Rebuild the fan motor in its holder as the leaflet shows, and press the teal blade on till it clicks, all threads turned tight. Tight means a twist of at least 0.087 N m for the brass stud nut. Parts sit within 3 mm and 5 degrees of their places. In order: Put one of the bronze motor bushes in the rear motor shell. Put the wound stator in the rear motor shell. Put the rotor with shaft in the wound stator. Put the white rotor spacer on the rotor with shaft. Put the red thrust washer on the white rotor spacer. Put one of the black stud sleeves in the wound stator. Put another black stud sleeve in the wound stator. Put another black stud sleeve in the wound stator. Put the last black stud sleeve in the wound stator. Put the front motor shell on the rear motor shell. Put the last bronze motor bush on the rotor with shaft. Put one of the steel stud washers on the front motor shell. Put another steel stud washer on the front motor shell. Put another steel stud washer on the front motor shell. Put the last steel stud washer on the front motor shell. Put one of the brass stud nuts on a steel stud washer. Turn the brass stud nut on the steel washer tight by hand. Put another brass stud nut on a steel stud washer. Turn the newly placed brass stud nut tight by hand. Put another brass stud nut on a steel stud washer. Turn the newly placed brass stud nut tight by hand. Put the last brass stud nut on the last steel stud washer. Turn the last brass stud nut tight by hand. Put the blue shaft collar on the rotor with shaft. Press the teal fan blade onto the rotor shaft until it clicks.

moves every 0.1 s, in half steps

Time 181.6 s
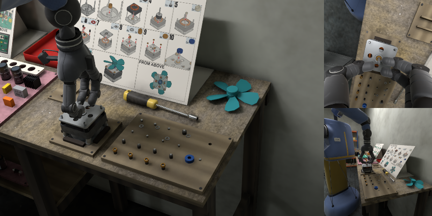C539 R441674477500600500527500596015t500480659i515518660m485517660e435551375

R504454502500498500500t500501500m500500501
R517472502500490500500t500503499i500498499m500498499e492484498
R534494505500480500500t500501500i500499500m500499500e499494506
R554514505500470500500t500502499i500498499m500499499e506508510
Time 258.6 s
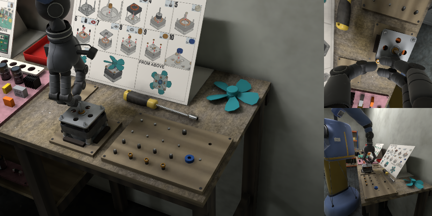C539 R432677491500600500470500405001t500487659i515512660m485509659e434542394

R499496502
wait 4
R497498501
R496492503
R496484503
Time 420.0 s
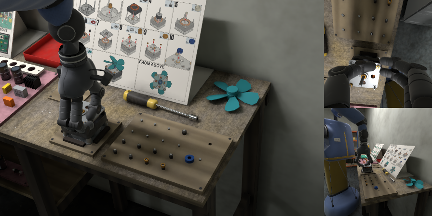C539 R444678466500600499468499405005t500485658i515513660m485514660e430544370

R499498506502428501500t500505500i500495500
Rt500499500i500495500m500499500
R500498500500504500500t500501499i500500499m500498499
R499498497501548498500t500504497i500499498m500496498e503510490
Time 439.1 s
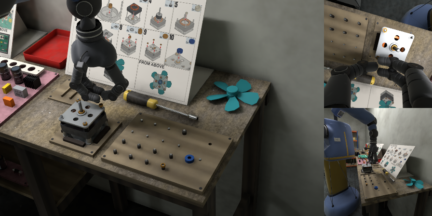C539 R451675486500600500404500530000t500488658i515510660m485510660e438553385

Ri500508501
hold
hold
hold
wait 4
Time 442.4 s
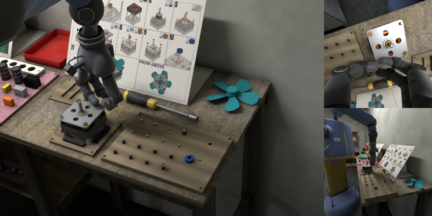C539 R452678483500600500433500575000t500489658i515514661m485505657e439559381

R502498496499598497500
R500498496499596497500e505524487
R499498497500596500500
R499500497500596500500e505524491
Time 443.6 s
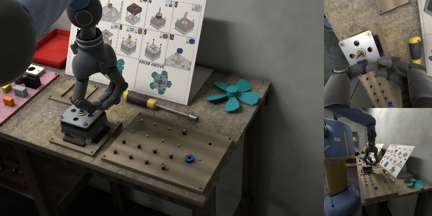C539 R451678480500600500578500563000t500488658i515513661m485505657e441569376

hold
R501498503500492500500t500504498i500496498e497490501
R501498503500480500500t500500499i500499500e493472508
R503498504500456500500t500498500i500502500m500502500e491460509
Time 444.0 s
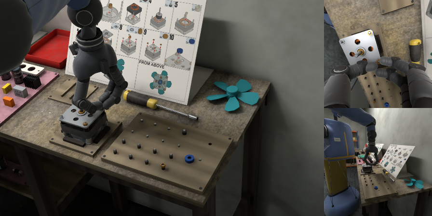C539 R452678481500600500571500571000t500488659i515513661m485504657e441566377

R503498504500432500500t500497500i500504500m500503500
R502498505500418500500t500496500i500505500m500505500e495478509
R501496507502410501500i500502500m500507501
R500496509502406501500i500500499m500507502e494478511
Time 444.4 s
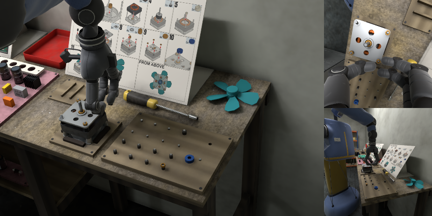C539 R453678482500600500516500599007t500484659i515517661m485510657e439560379

R498498508500404500500m500505502e495478513
R498496508500404500500i500499499m500503502e495478513
R496498507500402500500e494480511
R496498507500400500500i500499500m500501501e493478512
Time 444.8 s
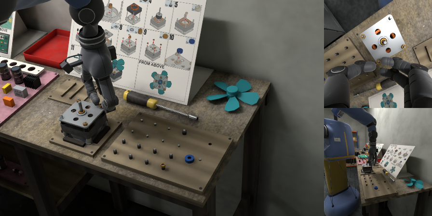C539 R452678483500600500454500589009t500483658i515516660m485514659e438554382

R494498506500402500500t500503500i500497500m500498501e493478512
R493496508502410501500t500505500i500495500m500496500e494480511
R494498503502422501500i500495500m500495500e494482506
R496496503500456500500t500504500i500500499m500495500
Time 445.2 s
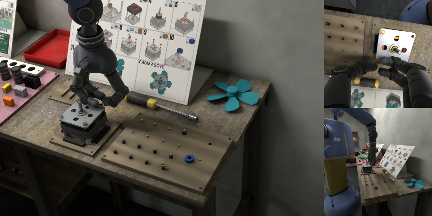C539 R451678484500600500407500537001t500488658i515513661m485510660e436549385

R497498501500496500500t500504500i500500499m500495500
R500498500500540500500t500499500i500498499m500500499
R501498498500578500500t500501498i500495499m500499499
R502500496498596499500t500504496i500493497m500498498e509530487
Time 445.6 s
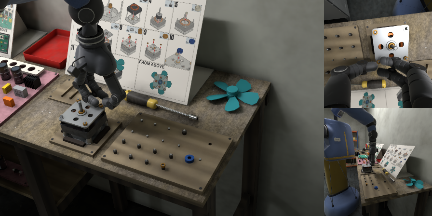C539 R452678483500600500427499568001t500488659i515513661m485508659e437552383

R502498496498600499500t500507496i500493497m500496498
R502498496498600499500
R500498496498598499500t500507496i500492496m500497499e508528486
R500498496498598499500i500491496
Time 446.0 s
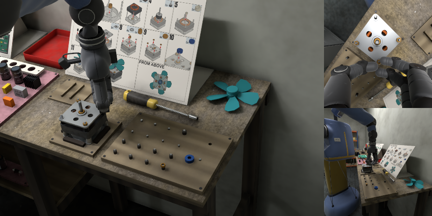C539 R452678482500600500492500600000t500489659i515514661m485504658e438557381

R499498497499598497500e507526488
R497498496499596497500t500507496
R496498498500594500500e503514490
R496500498500586500500e495484502
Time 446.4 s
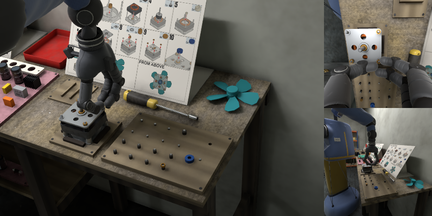C539 R452678481500600500560500580000t500488659i515513661m485504658e439561378

R496500498498568499500t500505497i500494497
R497498501t500502499i500498499e499496502
R501498503500492500500t500499500i500501500m500501500e498496499
R502498505500448500500t500498500i500503500m500503500e497488505
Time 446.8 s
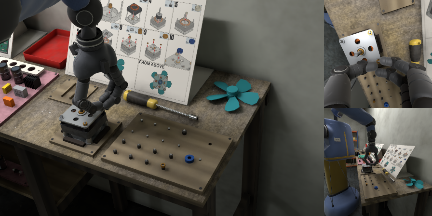C539 R452678481500600500570500572000t500488659i515513661m485504658e438558379

R502498505500418500500t500496499i500505500m500504500
R501498507500404500500m500506500e495478513
R500498509502402501500t500497500i500500499m500507502
R500496509500400500500m500507502e493476512
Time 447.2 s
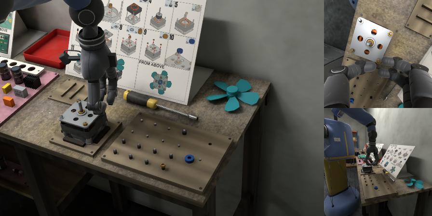C539 R453678482500600500506500600007t500484658i515517661m485511658e437554381

R498496508500400500500e493474517
R496496507500400500500m500503501e492474519
R496496507502400501500e492476514
R494498506500402500500e492478514
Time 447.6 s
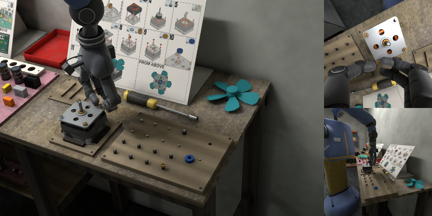C539 R452678483500600500436500577009t500483659i515516660m485514660e435547385

R494498506500406500500t500506500i500495500m500496501e492480514
R493498505500416500500e493482512
R494496503500440500500i500495500m500495500e496488507
R497496501500480500500t500501500i500500499m500495500
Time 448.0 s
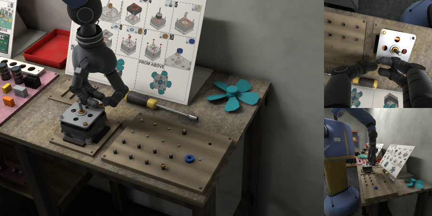C539 R451678484500600500406500535001t500488659i515513661m485510660e434543388

R500498500500524500500t500502498i500497498m500499499
R503498499500564500500t500504496i500495497m500498498e508522489
R504498497500590500500t500506495i500493496m500497497
R502498496498598499500e511530483
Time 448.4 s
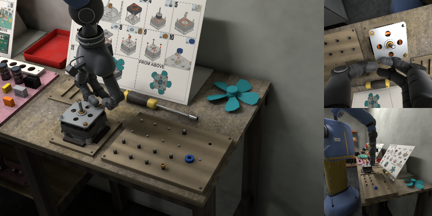C539 R452678483500600500435500576000t500488658i515514661m485507658e435546385

R502500496498600499500t500506497i500491496m500497499
R501498498498600499500t500506497e510530485
R499498497501600498500
R497500496499598497500m500499500e508528481
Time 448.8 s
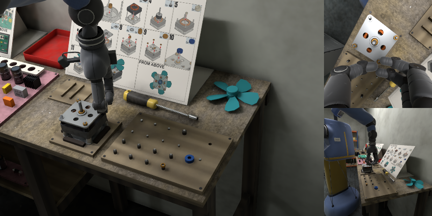C539 R452678482500600501504499600000t500488659i515513661m485505657e437552382

R497500496498596499500
R497500496500596500500e507526488
R496500498500588500500
R496500498498578499500i500492496
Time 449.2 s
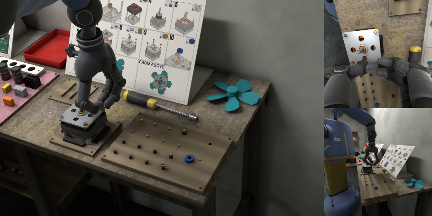C539 R452678481500600500566500575000t500488659i515513661m485505657e438557379

R498500499500548500500t500503498i500496498
R499500502500510500500t500499500i500501500
R501500503500466500500t500498500i500502500m500502500e497490505
R502498505500428500500t500497500i500504500m500504500
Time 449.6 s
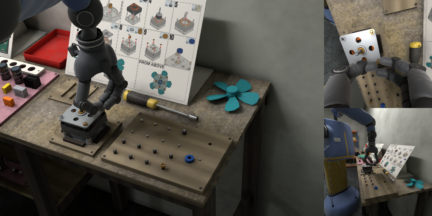C539 R452678481500600500568500573000t500487659i515513661m485505657e438558379

R501496507500408500500t500496500i500504500m500507501
R500496509500402500500i500501500m500507502e495478513
R501498507500402500500i500499499m500506502e493474517
R499496506500400500500
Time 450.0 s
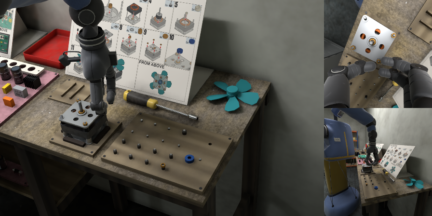C539 R453678482500600500504500600008t500484659i515516661m485512659e437553382

R496498507500400500500m500503501e494478515
R495498509500402500500e493476517
R495496509500402500500e493476517
R494498506500402500500t500505500i500496500m500496500e492478514
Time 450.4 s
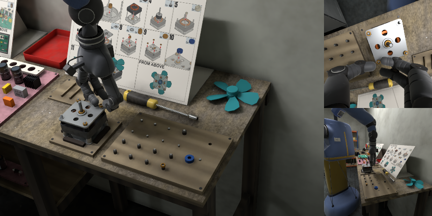C539 R452678483500600500428500570009t500483659i515515660m485515660e435547386

R495496504500412500500i500495500e492478511
R494498503502428501500t500505500i500495500m500495500
Rt500504500i500500499m500495500
R499498502500504500500t500500499i500498499m500501500
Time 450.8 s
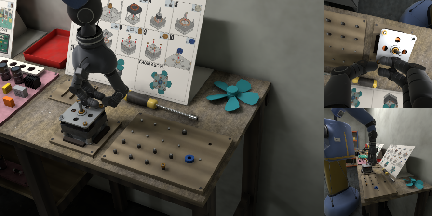C539 R451678484500600501406500535001t500488659i515513661m485510660e434543387

R500498500498550499500t500502498i500496498m500499499e506514497
R501498498498584499500t500504496i500493497m500498498
R502498496500598500500t500506495i500493496m500496497e511530483
R502498496500598500500t500506496
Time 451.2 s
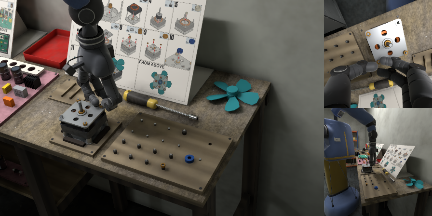C539 R452678483500600500437500577000t500488658i515513661m485508658e435547385

R502498496498598499500t500507496i500492496m500497499
R499498497498600499500e510530482
R497498496498598499500
R497498496498598499500i500491495e509528484
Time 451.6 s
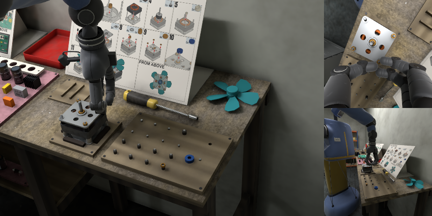C539 R452678481500600500515500599000t500488658i515513661m485505657e437553382

R497498496500596500500
R496498498500592500500e506524485
R496498498498584499500
R496498500498564499500
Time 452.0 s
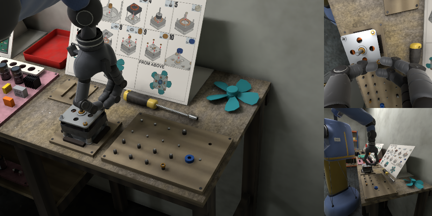C539 R452678481500600500572500570000t500488658i515513661m485505657e438558379

R497498501500534500500
R499498502500510500500
hold
hold
